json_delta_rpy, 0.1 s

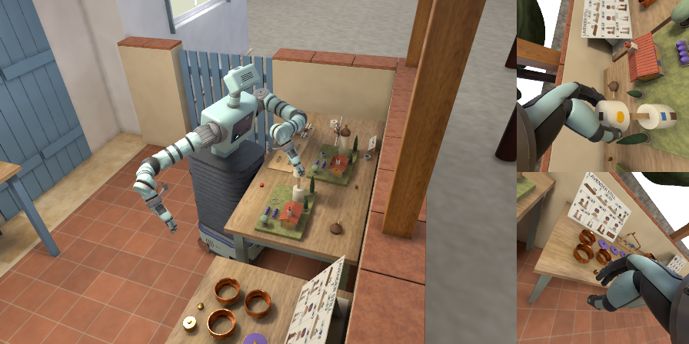R 280 -709 166, 3 6 -100, 96 -27 1, 27, tips 13 19 104, 20 59 105, 5 59 105. L 559 -136 201, 19 31 -93, -85 53 0, 45, tips 13 -10 105, 20 -68 106, 6 -67 105. Base. Camera 1211 -1339 1231, -47 64 -60, 82 57 -4

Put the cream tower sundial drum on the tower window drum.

{"left": {"position": {"x": -0.5, "y": 0.0, "z": -2.9}, "grip": 0.38}}
